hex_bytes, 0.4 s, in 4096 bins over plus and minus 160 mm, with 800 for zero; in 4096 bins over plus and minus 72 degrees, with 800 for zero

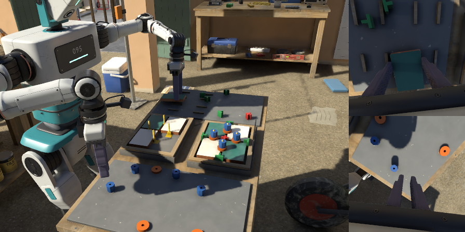R -220 533 670, 0 100 0, 19 0 -98, 18. L -10 613 1319, -2 99 -13, -19 -13 -97, 74. Camera 659, -2 48 88, 100 4 0

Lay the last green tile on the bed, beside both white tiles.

7FF800800800800800DBF84CC0966A83683B6087F3
